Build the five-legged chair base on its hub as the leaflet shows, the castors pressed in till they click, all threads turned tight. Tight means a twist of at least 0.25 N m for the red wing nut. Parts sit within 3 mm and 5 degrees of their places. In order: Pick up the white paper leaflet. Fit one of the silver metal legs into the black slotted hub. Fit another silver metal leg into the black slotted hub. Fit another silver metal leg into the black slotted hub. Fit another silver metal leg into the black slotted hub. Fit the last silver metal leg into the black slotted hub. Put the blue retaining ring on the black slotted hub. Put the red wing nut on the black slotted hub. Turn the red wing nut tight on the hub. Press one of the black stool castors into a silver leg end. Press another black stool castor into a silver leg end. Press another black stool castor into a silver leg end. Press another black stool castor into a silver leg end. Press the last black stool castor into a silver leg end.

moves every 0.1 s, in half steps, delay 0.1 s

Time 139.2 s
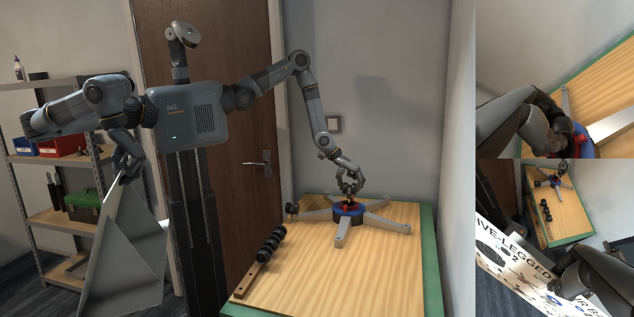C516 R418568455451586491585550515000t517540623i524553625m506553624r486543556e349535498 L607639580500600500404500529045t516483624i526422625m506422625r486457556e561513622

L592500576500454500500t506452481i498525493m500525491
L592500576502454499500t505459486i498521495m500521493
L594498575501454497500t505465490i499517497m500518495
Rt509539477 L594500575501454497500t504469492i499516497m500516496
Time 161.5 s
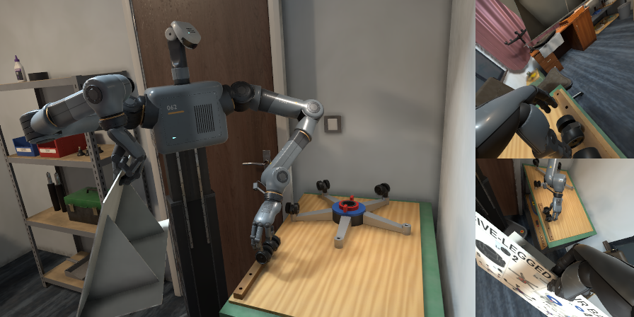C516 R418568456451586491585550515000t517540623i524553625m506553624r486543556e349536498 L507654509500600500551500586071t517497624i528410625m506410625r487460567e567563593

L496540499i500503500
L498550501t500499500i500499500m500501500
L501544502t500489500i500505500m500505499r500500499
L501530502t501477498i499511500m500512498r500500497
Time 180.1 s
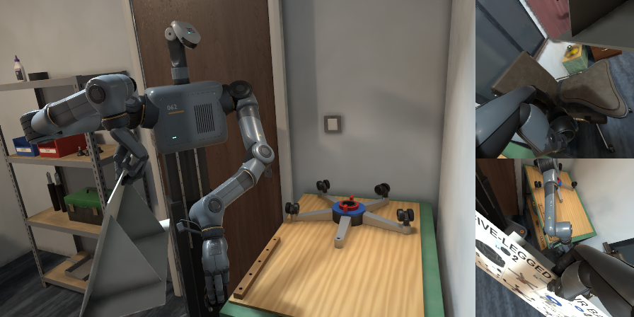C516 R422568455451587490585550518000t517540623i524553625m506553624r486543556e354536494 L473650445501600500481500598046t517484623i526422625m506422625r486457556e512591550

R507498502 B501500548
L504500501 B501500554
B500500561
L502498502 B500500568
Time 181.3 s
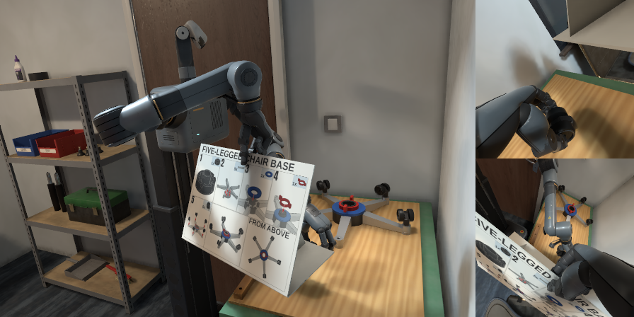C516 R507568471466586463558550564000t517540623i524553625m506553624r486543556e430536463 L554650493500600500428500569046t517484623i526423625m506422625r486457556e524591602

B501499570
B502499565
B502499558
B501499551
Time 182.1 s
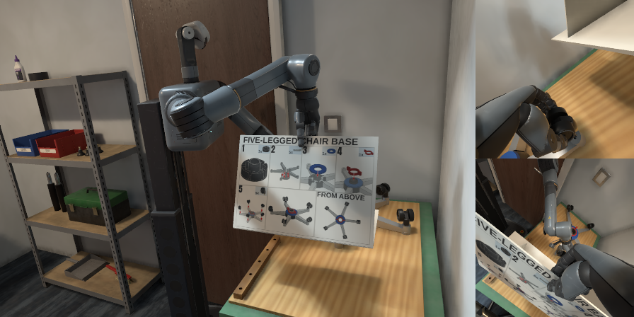C516 R543568500480586454534550579000t517540623i524553625m506553624r486543556e470536466 L580650535500600500409500542046t517484623i526423625m506422625r486457556e518591628

L498500496
hold
hold
hold
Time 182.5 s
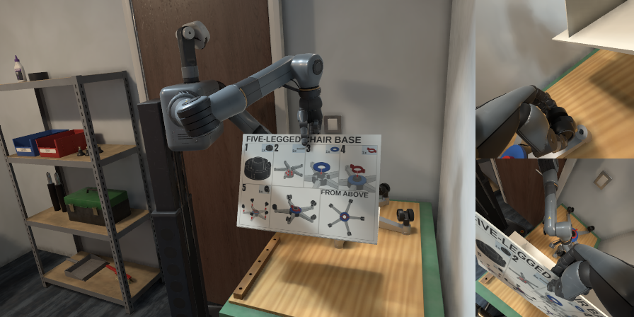C516 R545568501481586454533550580000t517540623i524553625m506553624r486543556e471536466 L581650537500600500409500541046t517484623i526423625m506422625r486457556e518591628

L499498502
hold
hold
hold
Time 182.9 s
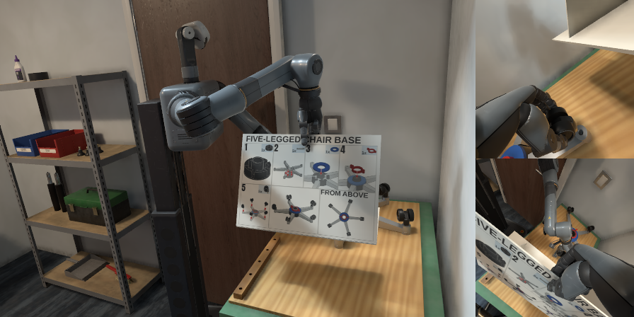C516 R545568501481586454533550580000t517540623i524553625m506553624r486543556e471536466 L581650537500600500409500541046t517484623i526423625m506422625r486457556e518591628

B500500500 E497500
E481500
Lt506456484i498522495 E453500
E419500
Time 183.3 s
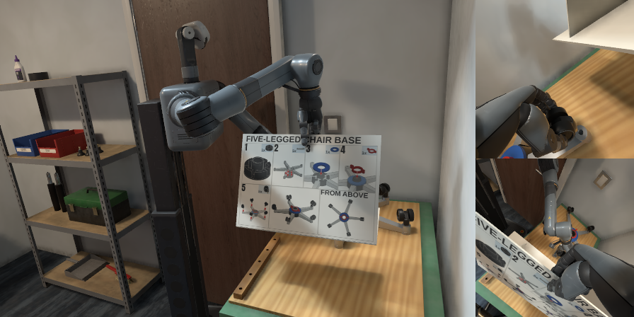C516 R545568501481586454533550580000t517540623i524553625m506553624r486543556e471536466 L581650537500600500409500541046t517484623i526423625m506422625r486457556e518591628

E388500
E368500
E360500
E367501
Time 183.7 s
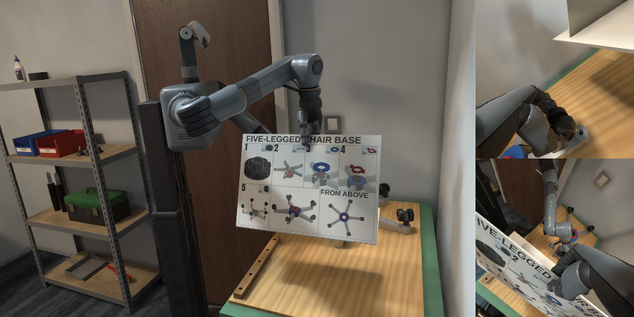C516 R545568501481586454533550580000t517540623i524553625m506553624r486543556e471536466 L581650537500600500409500541046t517484623i526422625m506422625r486457556e518591628

E388501
E420500
hold
hold
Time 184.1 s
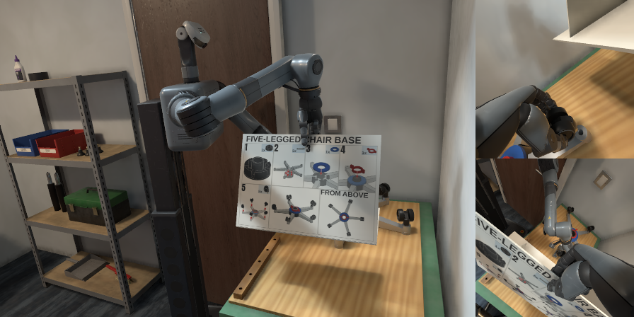C516 R545568501481586454533550580000t517540623i524553625m506553624r486543556e471536466 L581650537500600500409500541046t517484623i526422625m506422625r486457556e518591628

hold
hold
hold
hold
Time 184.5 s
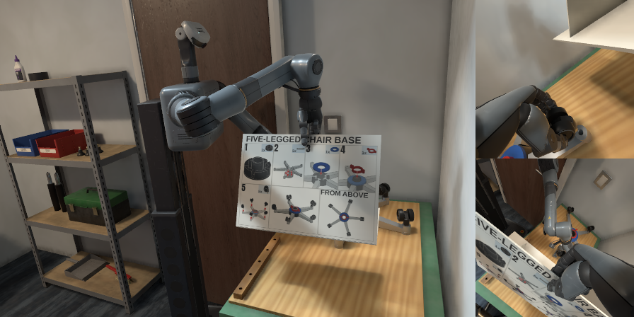C516 R544568501481586454533550580000t517540623i524553625m506553624r486543556e471536466 L581650537500600500409500541046t517484623i526422625m506422625r486457556e518591628

hold
L491508503497500493500
L484516504493500488500
L486516503494500489500
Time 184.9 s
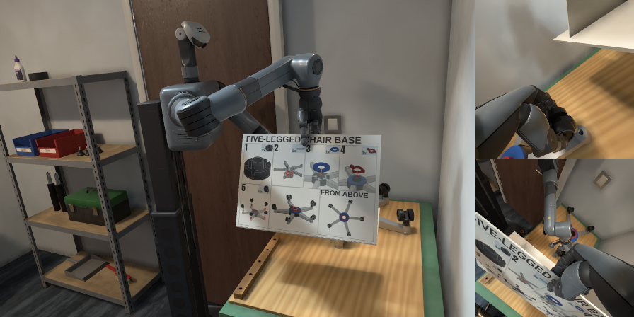C516 R545568501481586454533550580000t517540623i524553625m506553624r486543556e471536466 L580652537504600499409504541046t517484623i526422625m506422625r486457556e516593630

L494512502
L500512500
L500512500
L500512500
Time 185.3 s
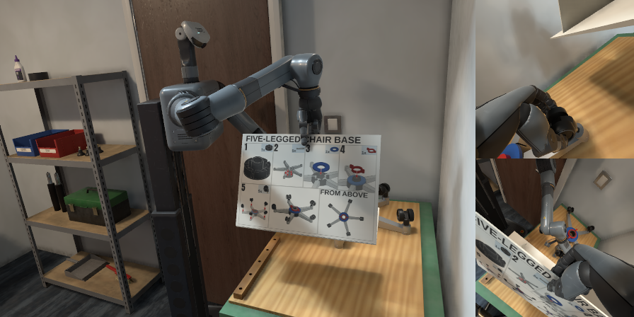C516 R544568501481586454533550580000t517540623i524553625m506553624r486543556e471536466 L579654537507600497409508541046t517484623i526422625m506422625r486457556e515594630

L499514503
L499516503
Rt509539477 L500520504
L500522504
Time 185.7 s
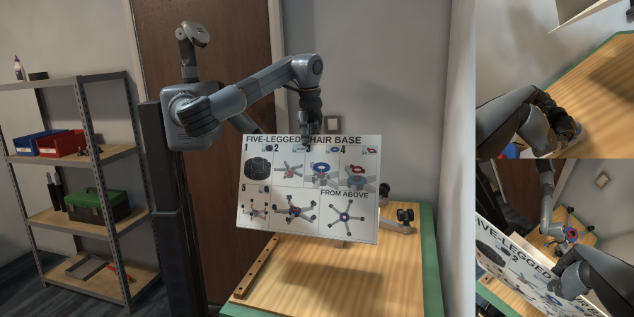C516 R544568501481586454533550580000t517540623i524553625m506553624r486543556e471536466 L580658538507600497409508541046t517484623i526422625m506422625r486457556e514594629

L498522501
L497520497
L497524499
L497524499t505455483i498524494m500523492
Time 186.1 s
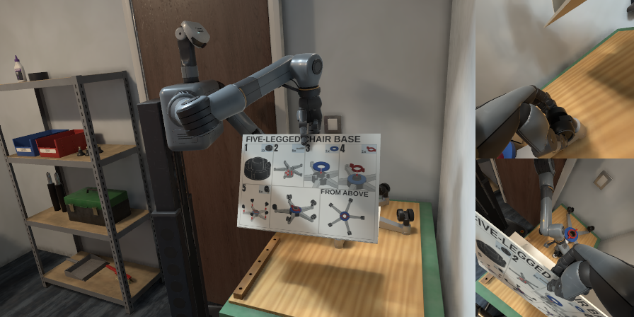C516 R544568502481586453533550580000t517540623i524553625m506553624r486543556e471536466 L580661538508600496409508540045t516484623i526422625m506422625r486457556e513594628

L497522497t505454483m500524492
R504502494 L498512501t505453482i498525494m500525491
L499502503
L503502501
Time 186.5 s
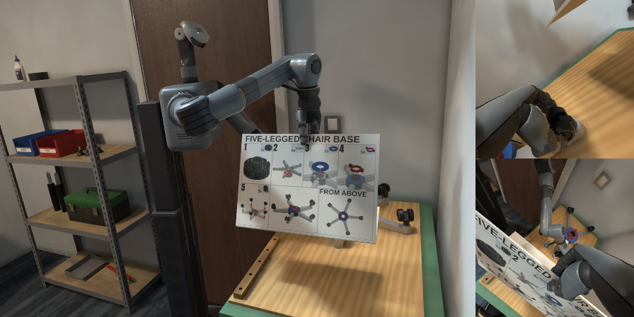C516 R544568501481586454533550580000t517540623i524553625m506553624r486543556e471536466 L580660538507600497409508540045t516484623i526422624m506422625r486457556e513595628

R501496502 L505502502
L506502500
L508502499
R504500499 Lt505453483m500523492
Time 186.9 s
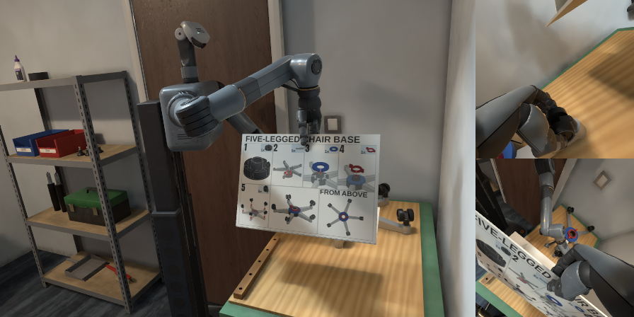C516 R544568501481586454533550580000t517540623i524553625m506553624r486543556e471536466 L580660538507600497409508540045t516484623i526423624m506422625r486457556e514594628

hold
R503500501
Lt504454483i498523494
R500498500
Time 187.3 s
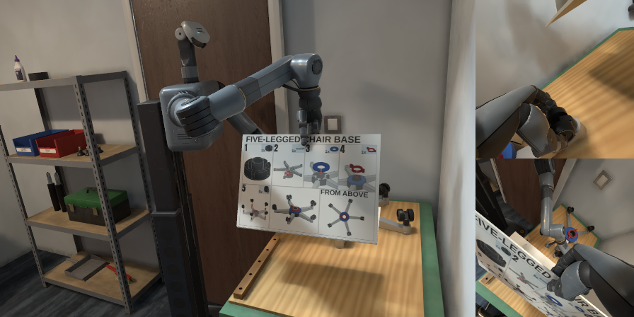C516 R544568501481586454533550580000t517540623i524553625m506553624r486543556e471536466 L581660538507600497409508540045t517484623i526423624m506422625r486457556e514594628

hold
hold
hold
hold
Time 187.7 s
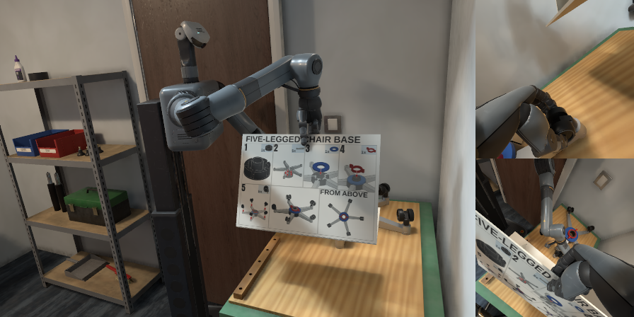C516 R544568501481586454533550580000t517540623i524553625m506553624r486543556e471536466 L581660538507600497409508540045t517484623i526423624m506422625r486457556e514594628

L504502500
L506502500500500500500
L506502500500498500500
hold
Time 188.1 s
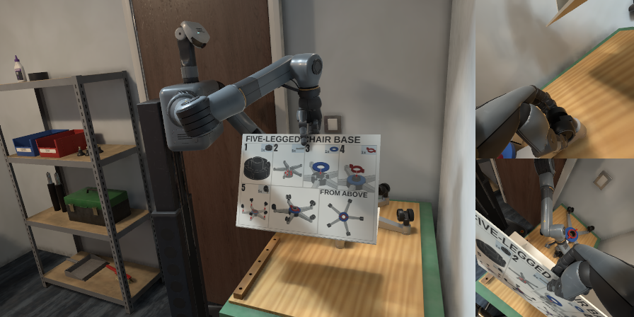C516 R544568501481586454533550580000t517540623i524553625m506553624r486543556e471536466 L581660538507600497408507539045t517484623i526423624m506422625r486457556e514594627

hold
hold
Lt501475495i499512498m500512497
L503500501t499500500i500501500m500501500
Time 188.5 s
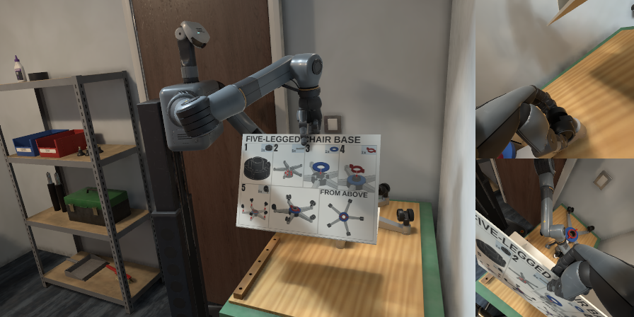C516 R544568501481586454533550580000t517540623i524553625m506553624r486543556e471536466 L581660538507600497408507539046t517484623i526423624m506422625r486457556e514594627

Lt500501500i500499500m500499500
L503498501t500501500i500498500m500498500
L501490504t500500499i500498500m500498500
R501500502 L503480507t500501500i500497500m500497500
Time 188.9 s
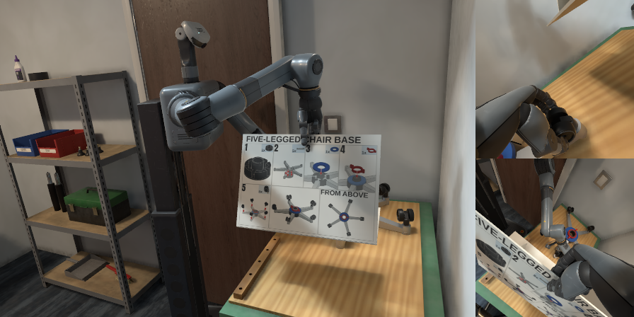C516 R545568501481586454533550580000t517540623i524553625m506553624r486543556e471536466 L582660538507600497408507539051t517488624i527421624m506421625r486457556e514594627

R512516504 L508476521496502501500t500508499i501492500m500492499r500502504e514498531
R527536503 L515480535492502507500t500510500i501491500m500491500r500503506
R543558505500502500500 L526492552487502511500t500505500i501495500m500495500r500502507
R556574507 L532506563484502514500t500500501i500499500m500499500r500501506
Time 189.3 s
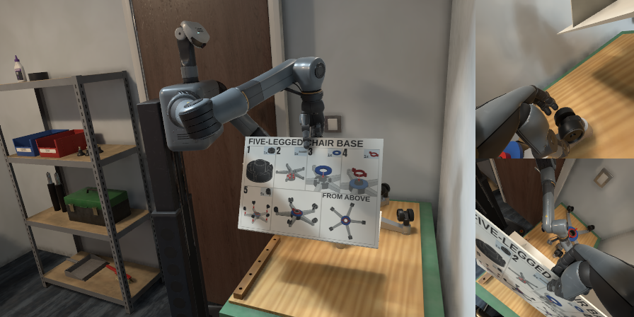C516 R548573501480587454533550580000t517540623i524553625m506553624r486543556e475540468 L584656543504600493408506540067t517496623i527412625m506412625r487460561e516594636

R564586506498502501500 L530524563482502515500i500501500m500501500r500500504
R566590505498502501500 L524538553483502513500t500498500r500500503
R566592505499502498500 L516550537488502509500
R564592506499502498500 L510552522492502507500
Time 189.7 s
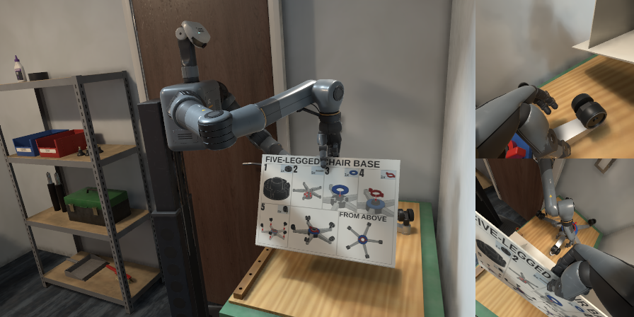C516 R562593503479586454534550579000t517540623i524553625m506553624r486543556e486550474 L590662555493598481409502541065t517494624i527413624m506413625r487460566e516595644

R555584505 L503546507
R544572503 L497536499498500501500
R527556503499500498500 L497526497
R512542504 L495518498
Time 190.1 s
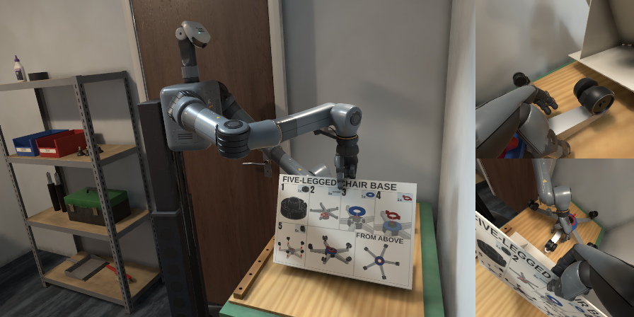C516 R574610503478586455535550579000t517540623i524553625m506553624r486543556e493557480 L590672556490597478409500542065t517494623i527413624m506413625r487460566e515595640

R504526500
R503518501 L497502499
R502512506t507539477
R504508511
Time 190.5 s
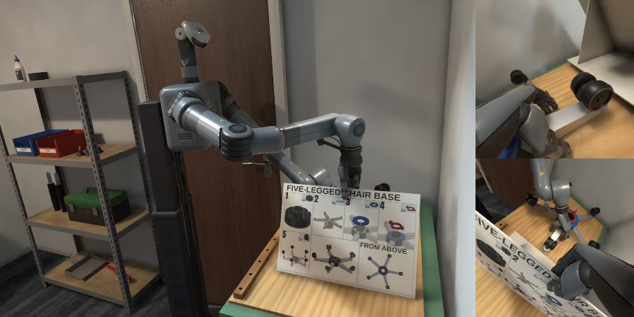C516 R575616504479587455536550579000t517540623i524553625m506553624r486543556e494559482 L590673556491597478409501541065t517494623i527413624m506413625r487460566e515595639

R506506515
R506506515
R507506514
R507506514
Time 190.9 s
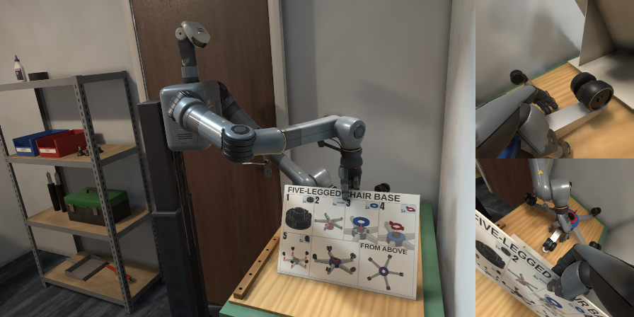C516 R576618507479586454536550579000t517540623i524553625m506553624r486543556e496560484 L590673556491597478409501541065t517494623i527413624m506413625r487460566e515595639

hold
hold
hold
hold
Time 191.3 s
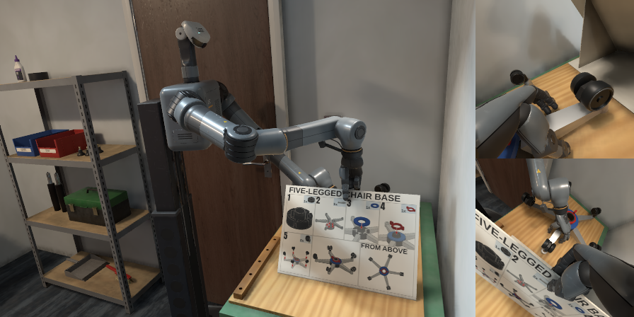C516 R577619508479587454536550579000t517540623i524553625m506553624r486543556e497561484 L590673556491597478409501541065t517494623i527413624m506413625r487460566e515595639

R498500501
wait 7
Lt500494500i499506500m500506500
Lt500488500i499512500m500511500
Lt500488500i499512500m500512500
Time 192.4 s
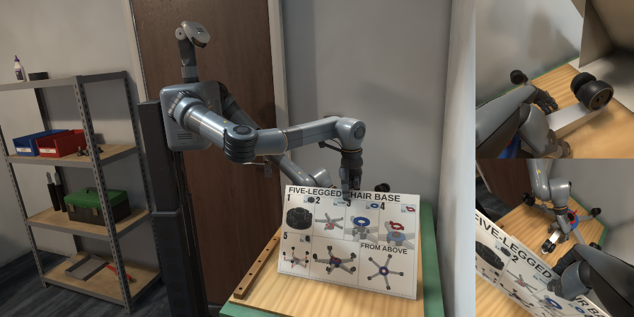C516 R577619508479586454536550579000t517540623i524553625m506553624r486543556e497561484 L590673556491597478409501541058t517491623i527416625m506416625r487460566e515595639

Lt500489500i499512500m500512500
Lt500491500i499512500m500512500
Lt500491500i499507500m500505500
Lt500501500i500500499m500501499
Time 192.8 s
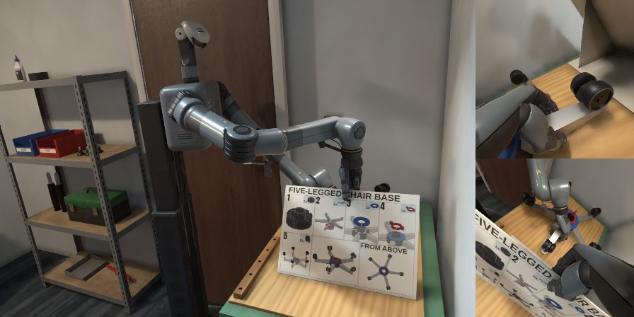C516 R577619508479586454536550579000t517540623i524553625m506553624r486543556e497561484 L590673556491597478409501541032t517479624i526431625m506430625r487460566e515595639

Lt501491498i500503499m500504498r500500499
L500500500t502480494i499509497m500510496r500500497
Lt503473492i499513497m500514495
Lr500500497
L500496500t502473492i499515496m500515495r500500497
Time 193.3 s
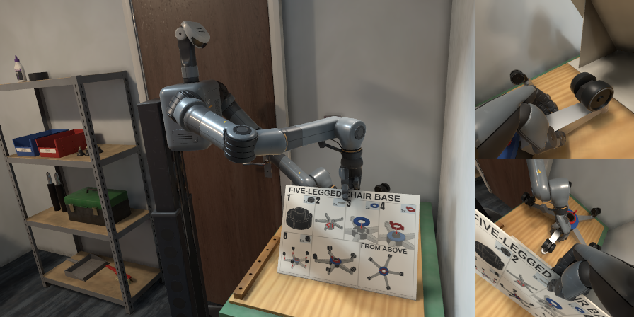C516 R577619508479586454536550579000t517540623i524553625m506553624r486543556e497561484 L590673556491597478409501542030t517477623i526431624m506431624r487460564e515595639

L500492500r500500497
L500488500r500500497
L500484500t503472491r500500497
R497498499 L500480500
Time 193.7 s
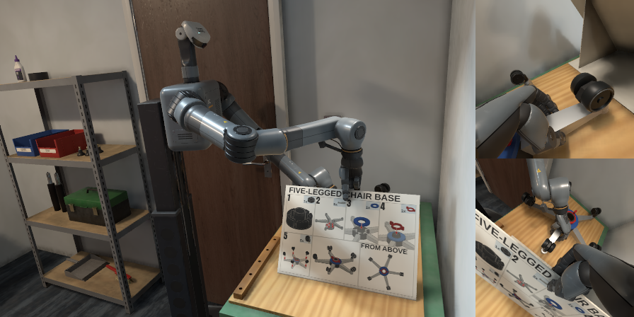C516 R577619508479586454536550579000t517540623i524553625m506553624r486543556e497561484 L590673556490597478409500541030t516477623i525432624m506431625r487460560e515595640

L500480500
Lr500499498
hold
hold
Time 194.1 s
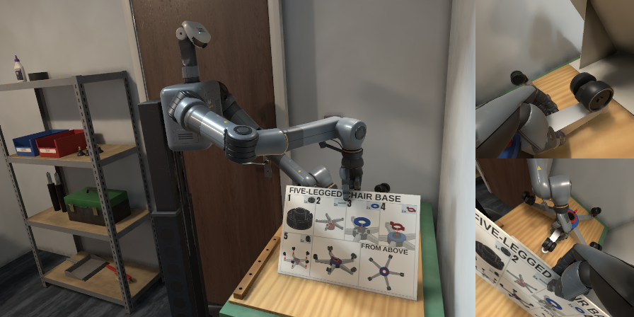C516 R577619508479586454536550579000t517540623i524553625m506553624r486543556e496561484 L590671556491597478409500541030t516477623i525432624m506431625r487459557e515595640

L500482500r500498499
hold
hold
hold
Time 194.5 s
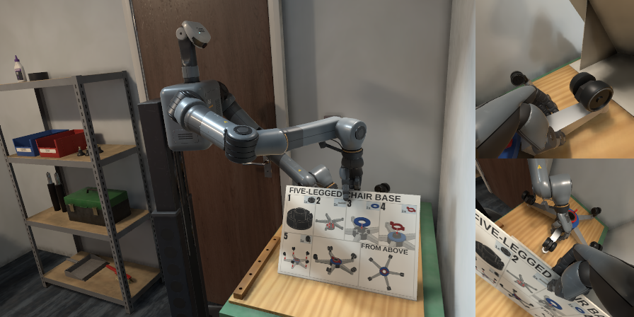C516 R577619508479586454536550579000t517540623i524553625m506553624r486543556e496561484 L590670556491597478409501541030t516477623i525432624m506431625r486457556e515595641

hold
hold
L498490501
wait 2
R498498507 L496490501
R504498516 L497488503
R510496526
R513494536
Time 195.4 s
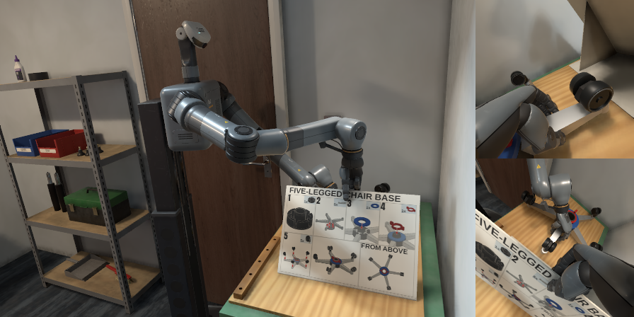C516 R578619510479586455536550579000t517540623i524553625m506553624r486543556e498561486 L590670556491597478409501541030t516477623i525432624m506431625r486457556e515595642

R515496546
R520496552e530496529
R523496556 Le507496502
R524496557 Lt505472491
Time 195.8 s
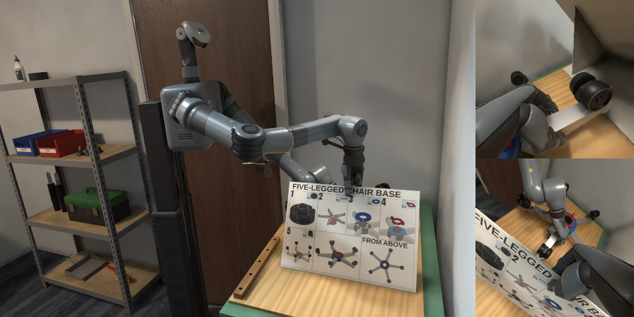C516 R583619519479586454536550579000t517540623i524553625m506553624r486543556e504561492 L590670556491597478409501541030t516477623i525432624m506431625r486457556e516595642

R521496556
R520496552
R516496543
R511496534
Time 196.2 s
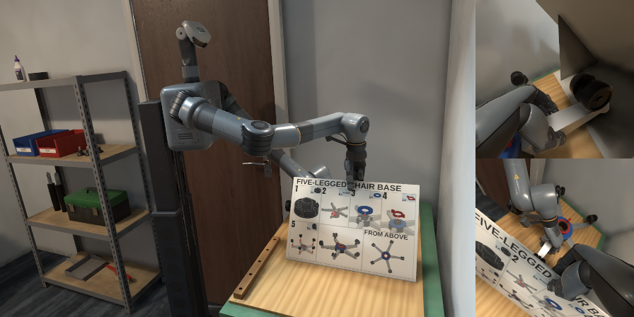C516 R588619531478586454536550579000t517540623i524553625m506553624r486543556e510561501 L590670556491597478409501542030t517477623i525432624m506431625r486457556e516595642

R508496527
R506498521
R502500512 L496494501
R498502505 L496498501
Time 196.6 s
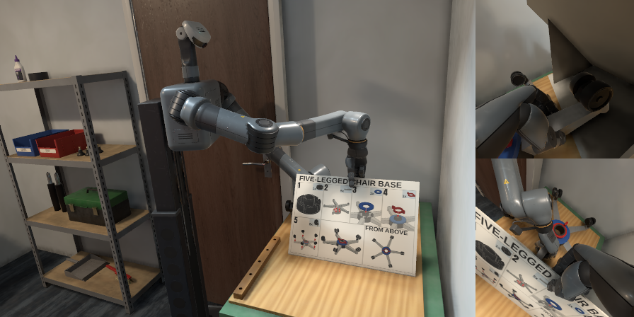C516 R591620536479586455536550579000t517540623i524553625m506553624r486543556e513561505 L590670556491597478409501542030t517477623i525432624m506431625r486457556e516595641

L496500501
L496500501
L498500501
L498498501
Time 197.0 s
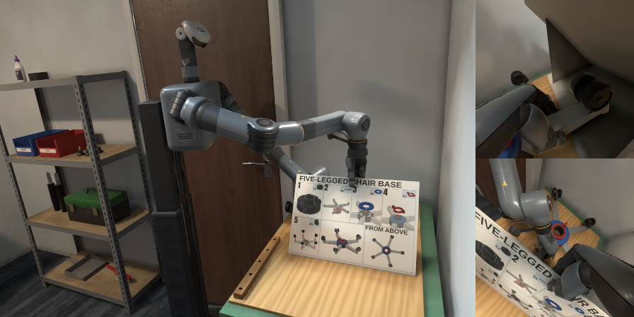C516 R591620536479586454536550579000t517540623i524553625m506553624r486543556e513561505 L590672556491597478409501542030t517477623i525432624m506431625r486457556e515595640

L498494501
L498494501
hold
hold
hold
hold
hold
R498498501
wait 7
Rt506529487i498481491m500490495 L496504501t503480495i499509498m500510497
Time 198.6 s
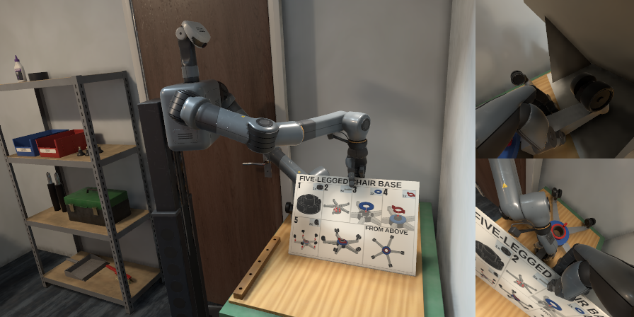C516 R591620536479586454536550579000t517540623i524553625m506553624r486543556e513561505 L590672556491597478409501542030t517477623i525432624m506431625r486457556e515595640

Rt502509497i500494498m500497499 Lt501494499i500503499m500503499
Rt500499500i500501500m500501500 L496506501t500501500i500499500m500499500
R496500501t500499500i500501500 Lt500501500i500499500m500499500
R496498501t500499499i500501499m500502499 Lt500502500i500498500m500498500
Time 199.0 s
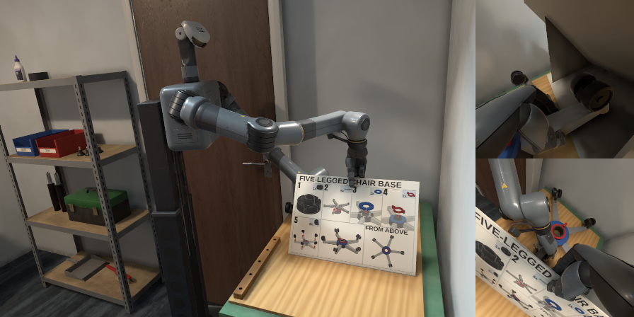C516 R591620536479586454536550579000t517538624i524555625m506554625r486543556e513561505 L590673556491597478409501542033t516479624i526430624m506430625r486457556e515595639

R499494503t500499499i500502499m500502499 Lt500502500i500498500m500498500
R503486507t500495500i501506500m500506500r500499502 L499496503t500506500i501494500m500494500r500501502
R505474513t500489500i501513499m500511500r500498506 L500488504t500509500i501489500m500490500r500502505
R510460520t500485500i501515500m500515500r500497506 L503472507t500513500i501485500m500486499r500501506
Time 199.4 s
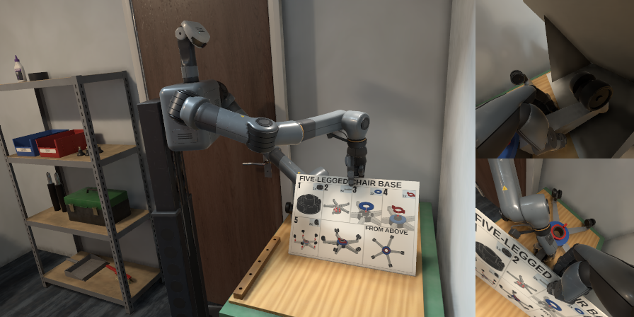C516 R591618537479586454536550579008t517535623i525559625m506559624r486543558e513560506 L589672556491597478409501542042t516483624i526426625m506425625r487458557e515595640

R510446526500502500500t500488500i501512500m500512500r500498506 L503460509t500513500i501485500m500486499r500501506
R492434520502504499500r500499505 L503462509i501491500r500501505
R470426507506506498500 L503470507r500501504
R438438476509510497500 L501482502
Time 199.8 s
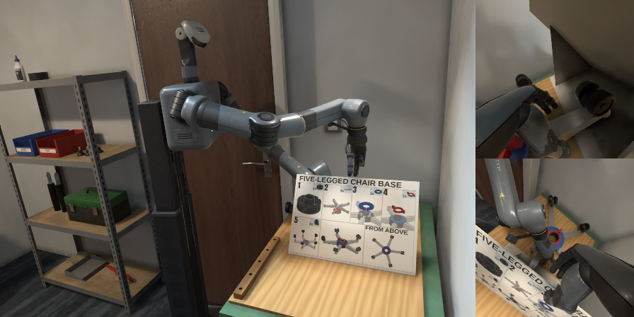C516 R590605542479587456538549578035t517521623i526573624m506573624r487540565e513556503 L590665558491597478409501541071t516497624i528410625m506410624r487460565e516595646

R412452452512512493500
R400460439512514493500
R400462439513514495500e405494405
R405464446511514496500
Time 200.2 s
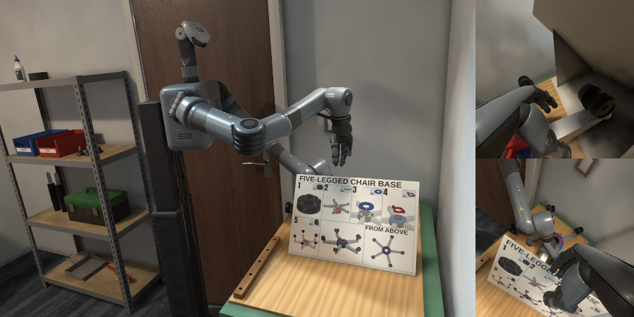C516 R572595532480592465547540579036t517521623i526573624m506573624r487540566e495557482 L590664558491597478409501542072t516498624i528410625m506409624r487460566e516594646

R415466455509512497500
R431474464507510497500
R446480469506508498500
R461486476504506499500
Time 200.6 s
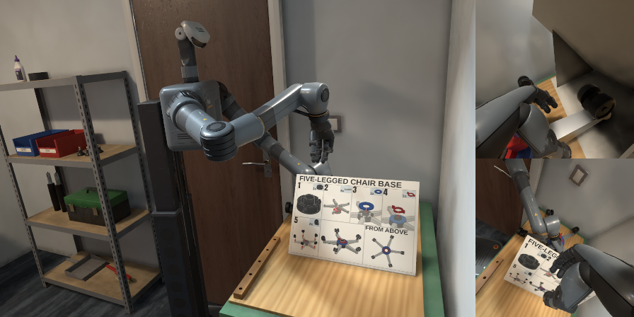C516 R555588523481594473555533577036t517521623i526573624m506573624r487540566e477553470 L590664558491597478409501542072t516498624i528410625m506409624r487460566e516594646

R475492486504504499500
R489496493
hold
R501500502
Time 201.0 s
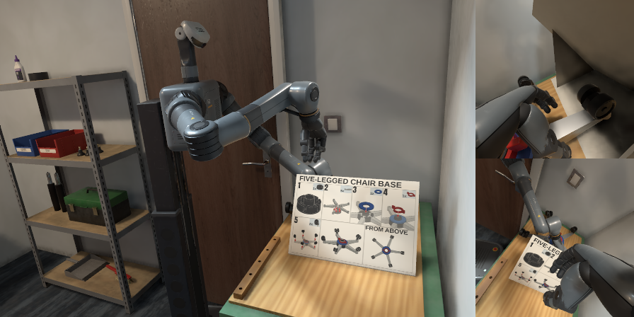C516 R550587520482595475557531576036t517521623i526573624m506573624r487540566e473552468 L590664558491597478409501541072t516498624i528410625m506409624r487460566e516594646

hold
hold
hold
L500500500
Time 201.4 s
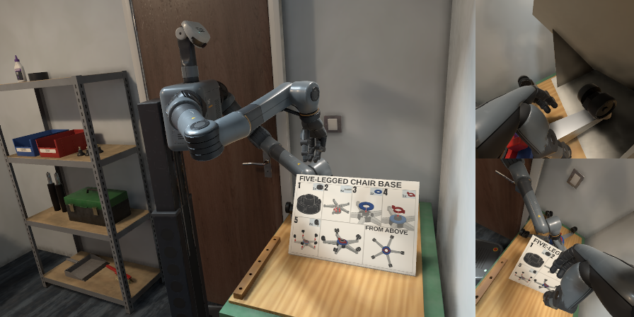C516 R551587521481595475557531576036t517521623i526573624m506573624r487540566e473552468 L590664558491597478409501541072t516498624i528410625m506409624r487460566e516594646

L502502499
hold
hold
hold
